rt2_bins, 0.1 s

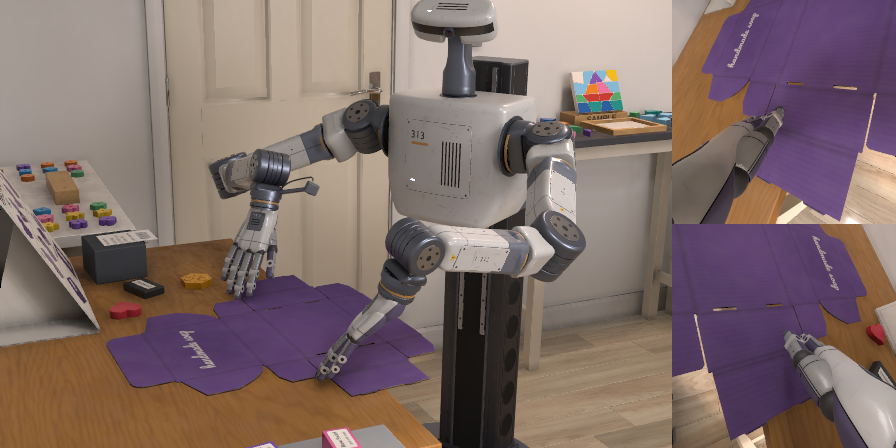R 432 -219 840, -28 -6 -96, 94 20 -29, 30, tips 55 104 74, 26 143 97, 4 154 101, -18 145 97, -40 122 85. L 671 232 841, -11 27 -96, -37 88 29, 27, tips 55 -104 75, 26 -139 103, 4 -153 102, -17 -145 98, -39 -121 88. Base. Camera 1822 982 1493, -77 -57 -28, -59 80 0

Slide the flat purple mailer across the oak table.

0 128 128 128 128 128 128 184 128 128 128 128 128 128 128 128 128 128 128 128 128 128 128 128 128 128 128 128 128 186 128 128 128 128 128 128 128 128 128 128 128 128 128 128 128 128 128 128
